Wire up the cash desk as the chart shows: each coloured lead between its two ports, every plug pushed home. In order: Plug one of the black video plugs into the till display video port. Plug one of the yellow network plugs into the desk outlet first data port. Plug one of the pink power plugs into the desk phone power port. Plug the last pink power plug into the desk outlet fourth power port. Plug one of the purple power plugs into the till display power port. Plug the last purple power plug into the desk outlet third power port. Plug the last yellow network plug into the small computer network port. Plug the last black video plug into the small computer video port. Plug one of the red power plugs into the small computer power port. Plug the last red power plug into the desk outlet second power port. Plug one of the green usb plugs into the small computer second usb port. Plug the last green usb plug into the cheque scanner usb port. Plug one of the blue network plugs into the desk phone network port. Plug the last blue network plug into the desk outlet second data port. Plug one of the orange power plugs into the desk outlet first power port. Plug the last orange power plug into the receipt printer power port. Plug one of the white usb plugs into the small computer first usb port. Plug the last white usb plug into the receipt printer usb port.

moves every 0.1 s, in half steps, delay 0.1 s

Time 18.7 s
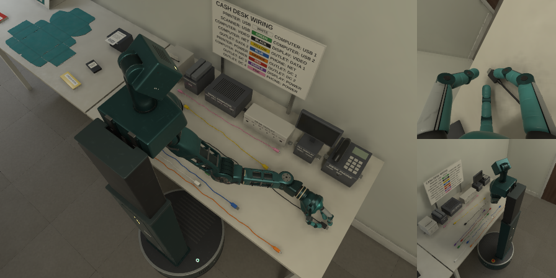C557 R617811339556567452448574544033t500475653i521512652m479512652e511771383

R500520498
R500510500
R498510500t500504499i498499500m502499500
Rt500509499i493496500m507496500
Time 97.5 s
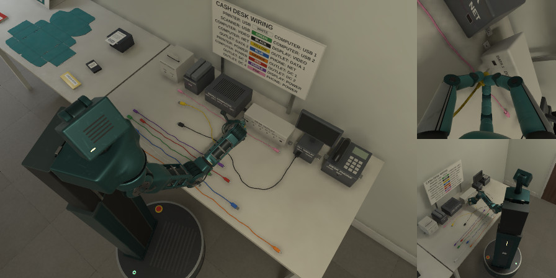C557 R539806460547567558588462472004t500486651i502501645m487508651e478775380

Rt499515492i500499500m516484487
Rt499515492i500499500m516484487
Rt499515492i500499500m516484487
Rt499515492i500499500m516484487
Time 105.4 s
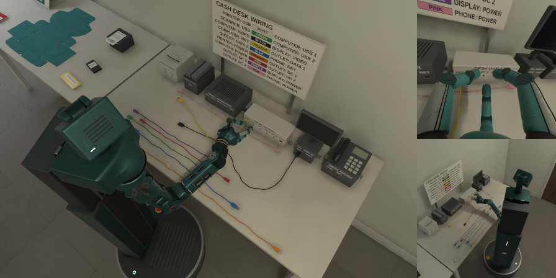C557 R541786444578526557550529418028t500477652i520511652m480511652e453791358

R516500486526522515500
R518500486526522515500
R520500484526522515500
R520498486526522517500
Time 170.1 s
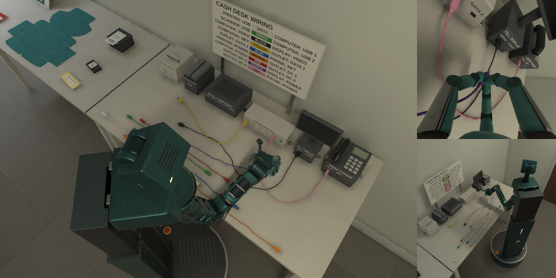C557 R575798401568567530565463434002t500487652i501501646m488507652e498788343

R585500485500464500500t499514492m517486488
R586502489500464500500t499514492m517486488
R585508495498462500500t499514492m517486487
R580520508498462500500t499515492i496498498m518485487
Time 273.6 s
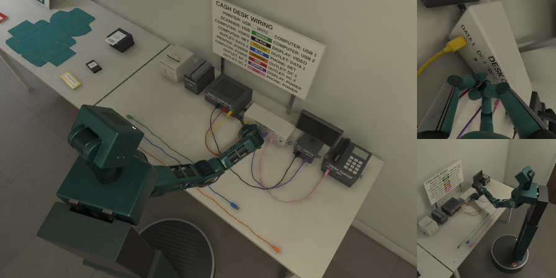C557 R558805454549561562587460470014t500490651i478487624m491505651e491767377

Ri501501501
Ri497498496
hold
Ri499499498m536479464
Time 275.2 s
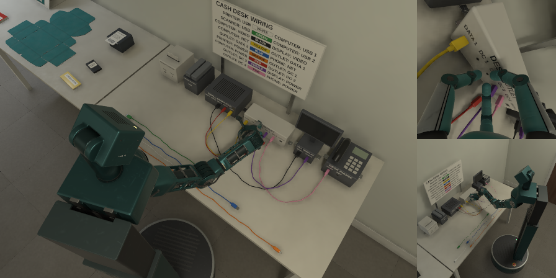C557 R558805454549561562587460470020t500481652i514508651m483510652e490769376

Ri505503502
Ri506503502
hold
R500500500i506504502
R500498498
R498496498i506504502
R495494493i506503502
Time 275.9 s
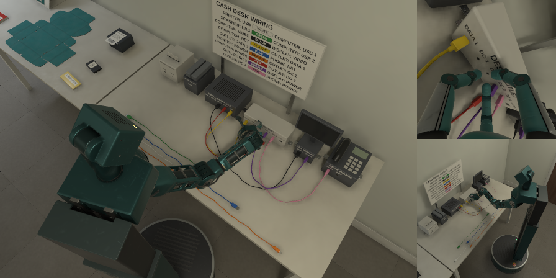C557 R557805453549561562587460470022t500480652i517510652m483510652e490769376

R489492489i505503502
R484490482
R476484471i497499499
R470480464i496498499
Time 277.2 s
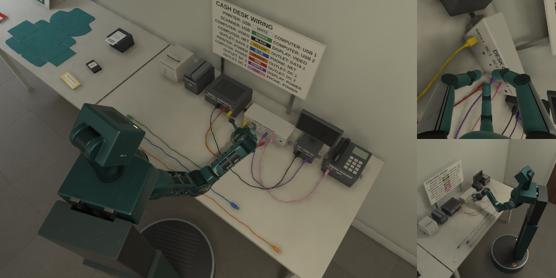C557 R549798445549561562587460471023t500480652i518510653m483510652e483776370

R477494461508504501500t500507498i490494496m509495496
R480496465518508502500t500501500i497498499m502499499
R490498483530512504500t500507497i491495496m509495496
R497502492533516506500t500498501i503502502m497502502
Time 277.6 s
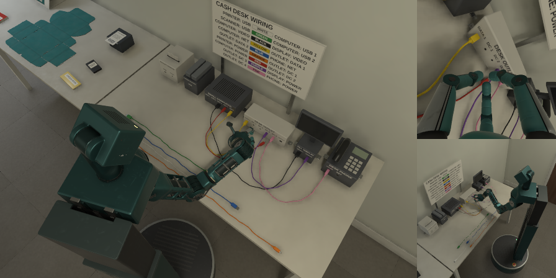C557 R545797440550558564586463465012t500484651i512507651m488507650e478781365

R499502494533518508500
R499502494533518508500
R497502494533518510500
R497502492533520510500
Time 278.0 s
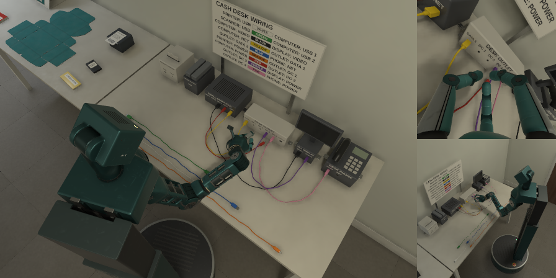C557 R545797439555546570583476450015t500483652i513508652m486508652e471786359

R497500492533520512500
R497502492531520512500
R499502494530520514500
R497502494530520516500
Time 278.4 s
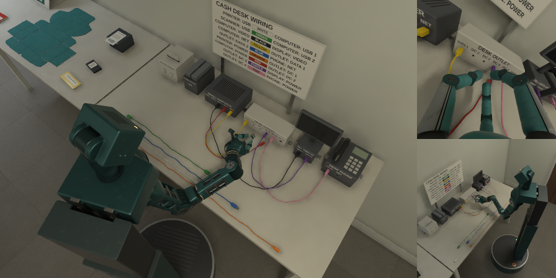C557 R545797437562535571576497435018t500483652i514508652m485509652e464789355

R497500494530522516500
R497502494528522516500
R497502494528522516500
R497500494526520517500
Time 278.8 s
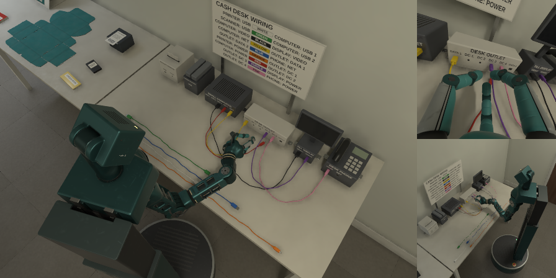C557 R545797435570527566562523425018t500483652i515508652m485509652e457791352

R497500494526522519500
R499498496526522519500
R499502494526522519500
R499500494526522519500
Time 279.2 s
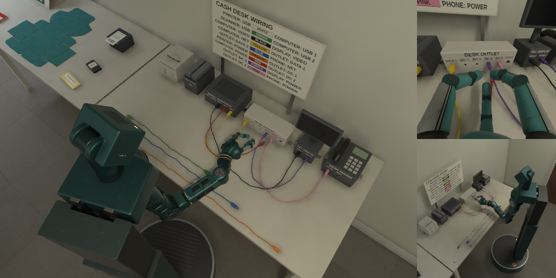C557 R544797434576525560545545423018t500483652i515508652m485509652e452792351

R497502494524522521500
R497500494523520523500
R499500494523520525500
R499500494521520525500
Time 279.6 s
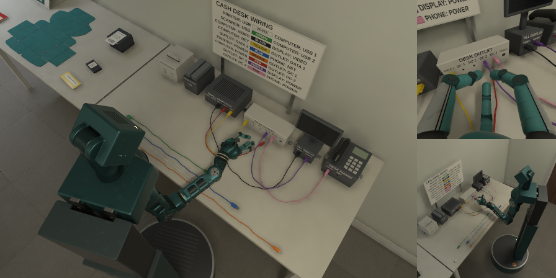C557 R544798432581528552525564428018t500483652i515508652m485509652e449792350

R499502494519520525500
R499502494519520527500
R501500494521520527500
R499502496519518529500
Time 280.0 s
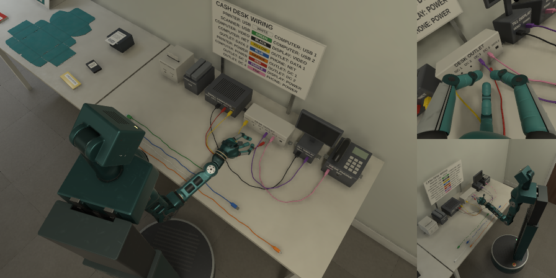C557 R544798431582535546504576435018t500483652i515508652m485509652e448793350

R499504496517518526500
R500500498510512517500
hold
hold
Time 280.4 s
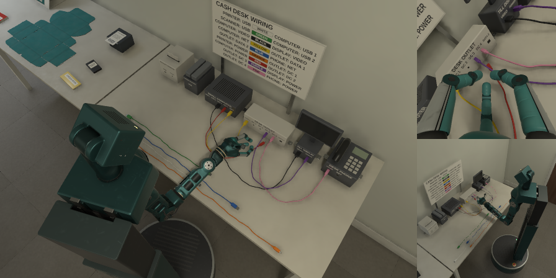C557 R544799430579545540480582446018t500483652i515508652m485509652e448792351

hold
hold
R500502498506506513500
R501504496513512526500
R500504498516514532500
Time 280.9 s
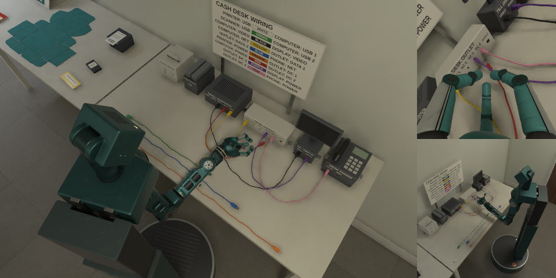C557 R544800429578548539476582449018t500483652i515508652m485509652e448792351

R500506498514516532500
R500504498514516534500
R500508498512512532500
R502528498507508521500
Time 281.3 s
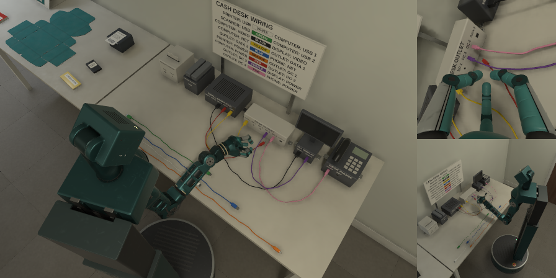C557 R544801429569562537451578462018t500483652i515508652m485509652e450792354

R502546500503504510500
R500552500
R498544500
R498534500
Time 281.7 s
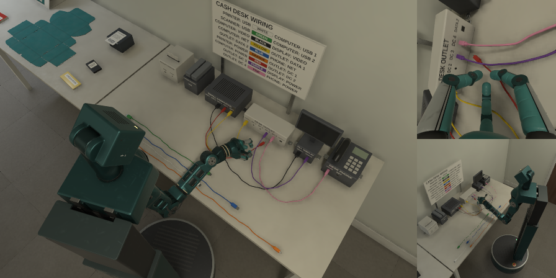C557 R544809429564567537442574466018t500483652i515508652m485509652e451792354

R500522500
R500514500
R500510500t500502500i498499500m502499500
R500506500t500505500i496498500m504498500
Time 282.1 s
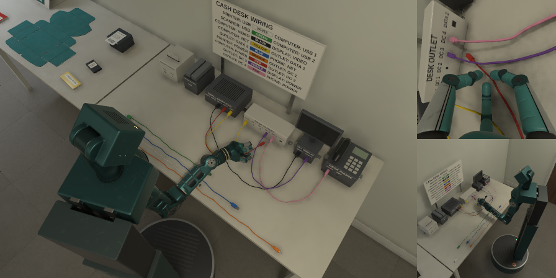C557 R544815429564567537442574466018t500483652i515508652m485509652e451792354

R500504500i496497500
R500504500t500505500i496498500m504498500
R500504500t500505500i496497500m504498500
Rt500505500i496498500
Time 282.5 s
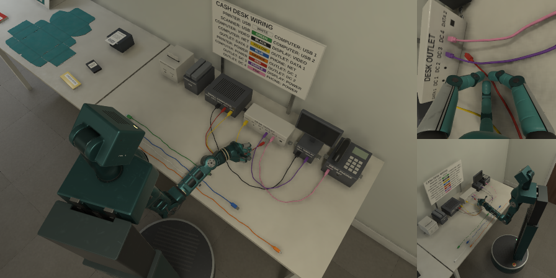C557 R544815429564567537442574466008t500488652i510506652m489506652e450792354

R498502500t500505500i496498500m503498500
R488502498t500505500i496497500m503498501
R476502499t500506500i495497500m504498501
R470502498t500507499i494497499m505497500
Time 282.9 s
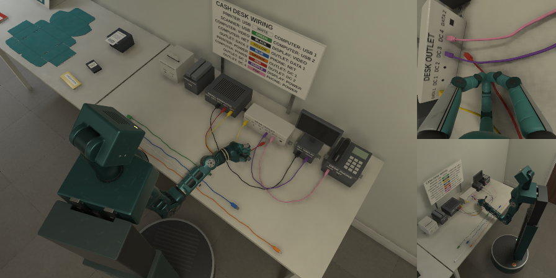C557 R543816429564567537442574466000t500492653i507504653m492505652e450792353

R468502496i494496499m506496499
R468504496500500500500t500507497i494496497m506497497
R468504498t500513493i486492491m513492492
R468504498t500520489i479488485m520488486
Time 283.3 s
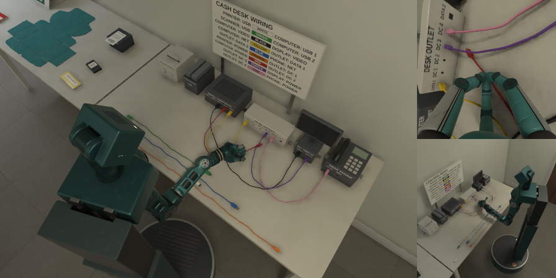C557 R537815428565567537442574466000t500492655i506503655m494504655e446793350

R468502498t500524486i474485480m525485481
R468502498i474485480
R472502498
R482502498
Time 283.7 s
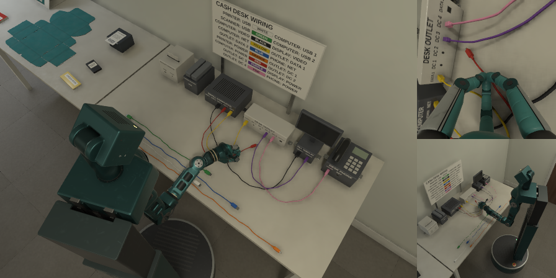C557 R531816427564567537442574466000t500494655i505503654m494503654e443793347

hold
hold
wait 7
R500500502
R500498502t500515490i482490486m517490487
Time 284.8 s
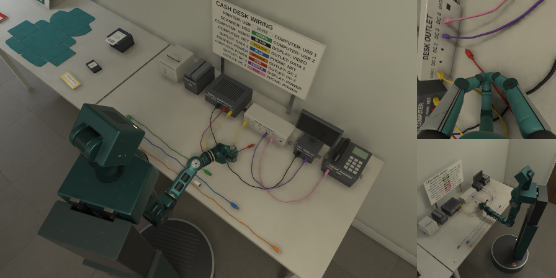C557 R528816427564567537442574466000t500494655i505503654m494503654e442793346

Rt500500495i497498494m502499494
R500496500t500490498i508505498m492505498
Rt500490499i510506499m490506500
R500492500
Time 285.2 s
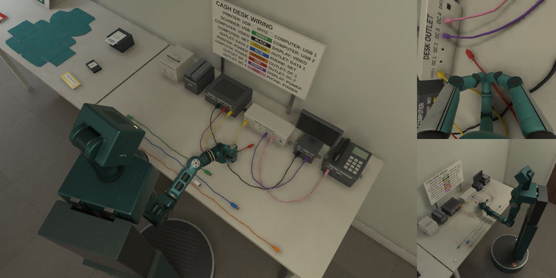C557 R527815427564567537442574466005t500488652i509505651m491505651e442793346

R500472500m496502501
R501450504t500497500m498501500
R510432519500502500500t500497500i503502500m497501500
R516428536t500497500
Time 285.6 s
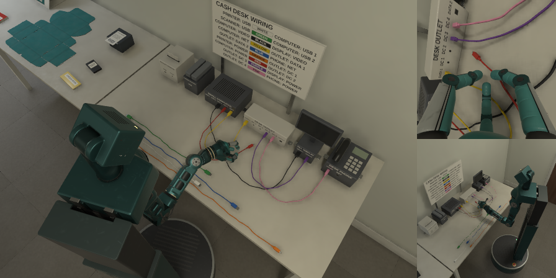C557 R528808428564567537442574466020t500482652i516509652m484509652e442793347

R514448532500502500500
R508476517
hold
R500496500
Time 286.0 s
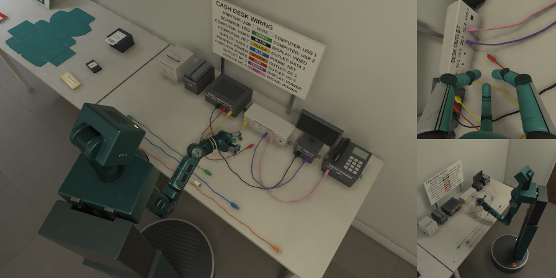C557 R530799433565567536442574467025t500479652i518510652m482510653e447792354

hold
hold
hold
R526512505
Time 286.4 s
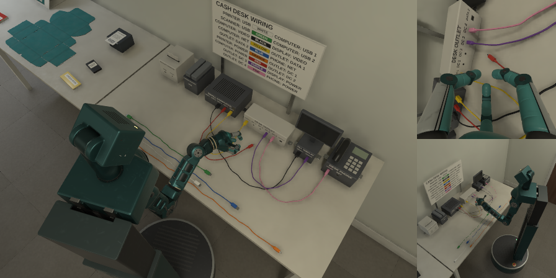C557 R530799433565567536442574467025t500479652i518510652m482510653e447792354

R551526511500498500500
R571540515500496500500
R575548516500496500500
R555552513
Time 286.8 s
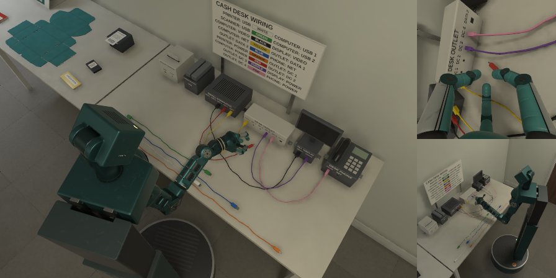C557 R541805436564567537442574466025t500479652i518510652m482510653e451791357

R529552508
R508538503
R500520502
R498510500
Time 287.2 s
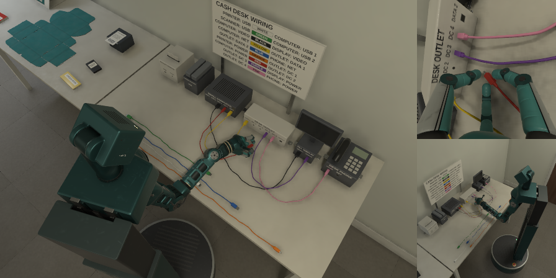C557 R547814437564567538442574466025t500479652i518510652m482510653e456790360

R500506500t500503500i498499500m503498500
R500506500t500508500i493496500m504498500
R500506500t500505500i492495500m504498500
R500506500t500505500i497498500m504498500
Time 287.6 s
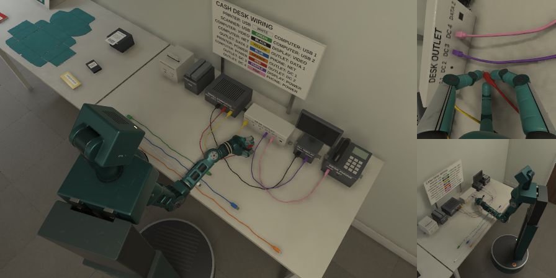C557 R547815437564567538443574466016t500484652i514508652m486508652e456790360

R502506500t500501500m501500500
Rt500505497i494496496m506496496
R502508498t500511494i485491491m514492491
Rt500517490i477487484m522487485
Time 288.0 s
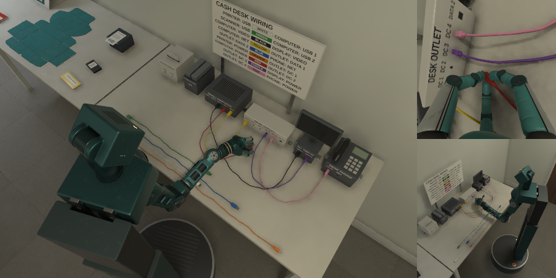C557 R547815437564567538443575466009t500489651i512507652m488507651e456790360

Ri477487484m522487485
Rt500507496m522487485
Rt500505497m523487484
hold
Ri477487483
hold
R500504500m523488484
Rm523488484
Rt500504498i477488484m523488484
R500498500i476488484m523488484
R500488500i476488483m523488484
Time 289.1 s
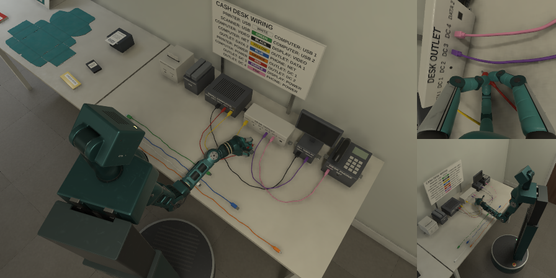C557 R547816437564567538443575466002t500498646i511506651m489507651e456790360

R500474500i476488483m524488484
R498462500502498498500i476488483m524488484
R495456493507498491500i476488483m524488484
R490456485512496483500i476488483m524488484
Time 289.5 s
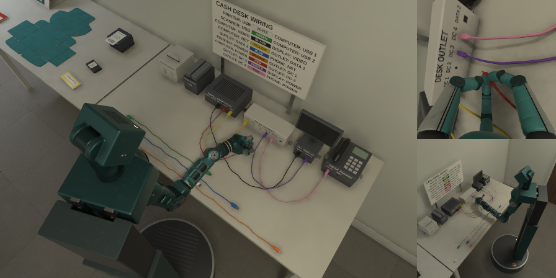C557 R547811437564566539443575466001t500498646i511506651m489507651e455790360

R485448478519492478500i476488483m524488484
R483438478519488474500i476488483m524488483
R491438491515482476500i476488483m524489483
R501448506511478479500t500503498i476489483m524489483
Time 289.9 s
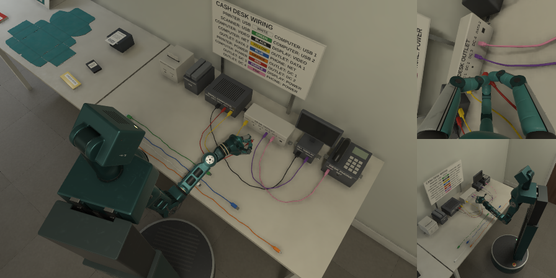C557 R544799434570552549456586473001t500498646i511506651m489507651e450792354

R508474513505482489500i475489483m524489483
R510500515498488498500i475489483m524489483
R510512515496492501500i475489483m524489483
R510512513496494503500i475489483m525489484
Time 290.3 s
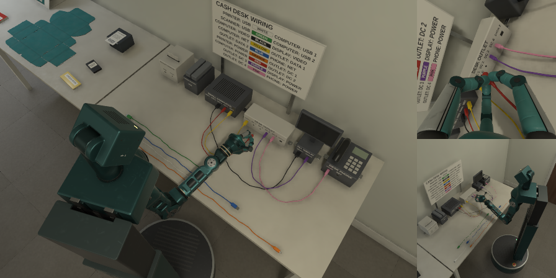C557 R545793436568543560468590471001t500498646i511506651m489507651e451792353

R510510513495494505500i475489483m525489484
R510512513493494505500i475489483m525489484e517496512
R510510513493494505500t500503499i475489483m525489483
R510514515493494505500i475489483m525489483
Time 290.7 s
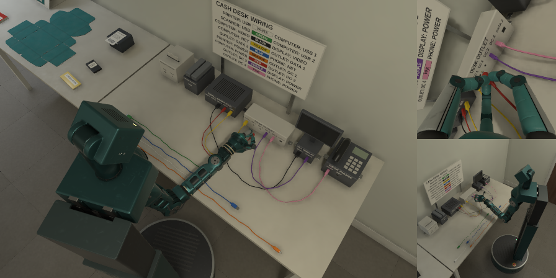C557 R547796439564547561467588467001t500498646i511506651m489507651e454790355

R516510520493494505500i475489483m525489483
R522528531486488512500i475489483m525490483
R529538540481486520500i474490483m525490483
R530534536481490520500i474490483m525490483
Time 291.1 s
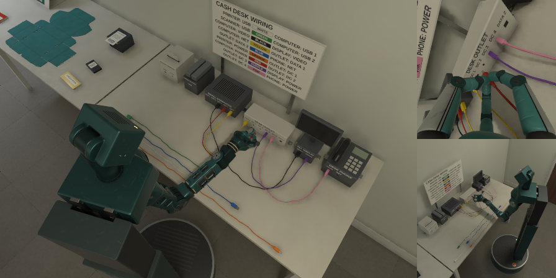C557 R550800444558554561465584459001t500499646i511506651m489507651e460789359

R519526527486494516500i474490482m526490482
R510512515491496509500i474490482m526490482
R503504506496498503500i474490482m526490482
Ri474490482m526490482
